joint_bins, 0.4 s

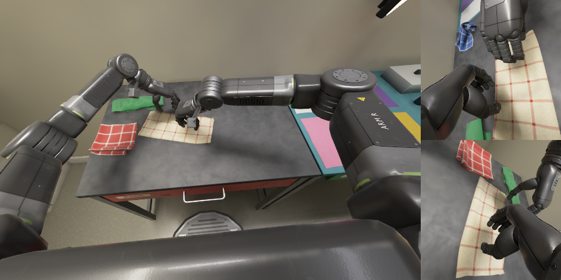R joints 83 21 -98 94 67 -47 19, 471 42 909, 4 -7 -100, 49 87 -4, 38, tips 15 20 124, 21 74 125, 4 74 125, -13 74 122, -28 76 109. L joints 66 28 -59 66 87 -73 -51, 569 135 916, 0 6 -100, -21 98 6, 39, tips 15 -20 125, 21 -73 125, 4 -74 125, -12 -74 122, -27 -76 109. Torso joints 332. Base. Head -5 56. Camera 72 -5 1410, 54 -5 -84, -9 -100 0

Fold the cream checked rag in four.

121 112 126 111 140 146 89 102 128 128 128 128 128 128 128 128 128 128 128 128 128 128 128 127 108 130 100 141 118 69 102 128 128 128 128 128 128 128 128 128 128 128 128 128 128 128 128 128 128 128 128 128
